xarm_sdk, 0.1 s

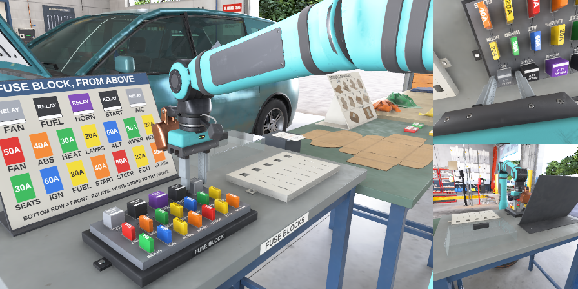R 540 -188 59, 0 0 -100, 18 98 0, 42. Camera 123 389 354, 51 -81 -28, -85 -53 1
arm.set_servo_cartesian([540.0, -188.2, 59.4, 179.9, 0.0, 169.4])
arm.set_gripper_position(321)

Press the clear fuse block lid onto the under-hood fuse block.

arm.set_servo_cartesian([539.9, -189.1, 70.3, 179.9, 0.0, 169.4])
